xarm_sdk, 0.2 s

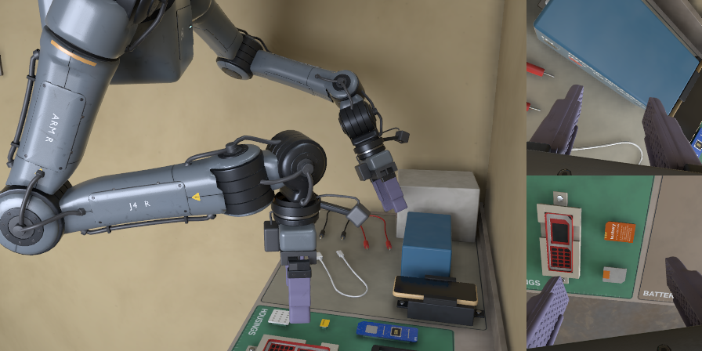R 247 -204 184, 1 1 -100, -2 -100 -1, 94. L 501 253 139, 37 -27 -89, 11 -94 33, 58. Base. Camera 188 -970 623, 2 95 -31, 100 -3 -3
right.set_servo_cartesian([247.1, -204.3, 183.8, -179.6, -0.4, -1.2])
right.set_gripper_position(850)
left.set_servo_cartesian([500.8, 252.6, 139.5, 159.8, -18.5, 13.2])
left.set_gripper_position(529)
base.move(0.0, 0.0, 0.0)

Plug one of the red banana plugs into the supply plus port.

right.set_servo_cartesian([247.2, -204.2, 183.8, -179.6, -0.4, -1.1])
left.set_servo_cartesian([499.6, 275.5, 134.1, 165.3, -24.4, -11.4])
base.move(0.0, -0.1, 0.0)
